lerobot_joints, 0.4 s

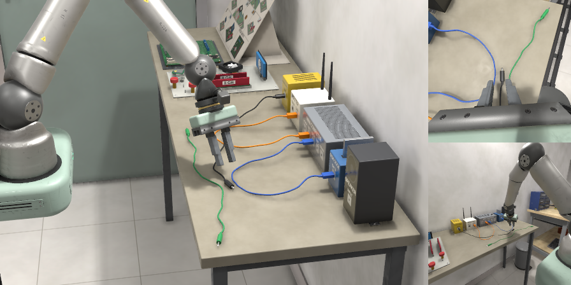R joints -45 38 -50 120 3 24 68, 515 -60 63, 19 -43 -88, -91 -41 0, 24. Torso joints 531. Base. Camera 270 -1555 893, 13 88 -46, 99 -15 -2
{"j1.pos": -45.3, "j2.pos": 37.7, "j3.pos": -49.8, "j4.pos": 120.0, "j5.pos": 3.3, "j6.pos": 23.6, "j7.pos": 67.7, "grip.pos": 22, "t1.pos": 531.0, "forward.pos": 0.0, "left.pos": 0.0, "turn_left.pos": 0.0}

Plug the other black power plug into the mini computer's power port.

{"j1.pos": -43.3, "j2.pos": 39.3, "j3.pos": -49.2, "j4.pos": 119.6, "j5.pos": 4.7, "j6.pos": 23.3, "j7.pos": 68.6, "grip.pos": 22, "t1.pos": 531.0, "forward.pos": 0.0, "left.pos": 0.0, "turn_left.pos": 0.0}
